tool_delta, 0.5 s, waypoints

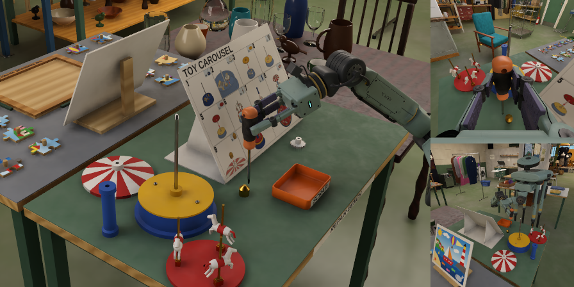R 110 622 1105, -83 39 -39, -43 -1 90, 33. Base. Camera 835, 2 52 85, 100 -4 0

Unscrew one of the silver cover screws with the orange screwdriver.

R474469534513510496490 B500500500
